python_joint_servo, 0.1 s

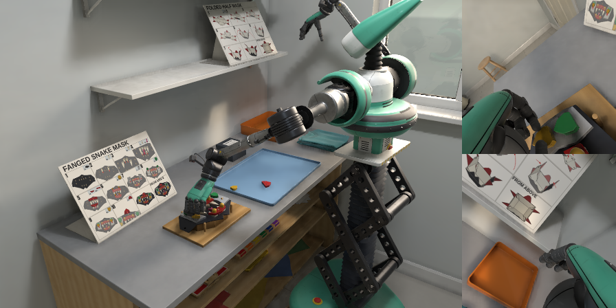R joints 106 53 -53 79 -104 104 -164, 509 -333 570, 0 0 -100, 99 10 0, 96, tips 15 -12 123, 21 106 124, 4 106 125, -13 107 122, -28 104 102. L joints 92 94 -123 93 47 -69 116, 303 658 70, 1 2 -100, 13 -99 -2, 6, tips 18 -31 106, 18 -59 108, 6 -43 74, -10 -40 66, -22 -39 60. Torso joints 350. Base. Camera -637 1414 827, 65 -65 -40, -71 -70 -2
right.servo_j([1.846, 0.922, -0.918, 1.386, -1.817, 1.817, -2.866])
right.gripper.move(0.096)
right.move_thumb(0.015, -0.012, 0.123)
right.move_index(0.021, 0.106, 0.124)
right.move_middle(0.004, 0.106, 0.125)
right.move_ring(-0.013, 0.107, 0.122)
right.move_little(-0.028, 0.104, 0.102)
left.servo_j([1.614, 1.647, -2.139, 1.623, 0.815, -1.198, 2.025])
left.gripper.move(0.006)
left.move_thumb(0.018, -0.031, 0.106)
left.move_index(0.018, -0.059, 0.108)
left.move_middle(0.006, -0.043, 0.074)
left.move_ring(-0.010, -0.040, 0.066)
left.move_little(-0.022, -0.039, 0.060)
torso.move(0.350)
base.move(0.000, 0.000, 0.000)

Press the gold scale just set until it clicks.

left.servo_j([1.611, 1.643, -2.141, 1.616, 0.816, -1.192, 2.026])
left.gripper.move(0.000)
left.move_thumb(0.017, -0.035, 0.106)
left.move_index(0.018, -0.054, 0.108)
left.move_little(-0.021, -0.039, 0.060)
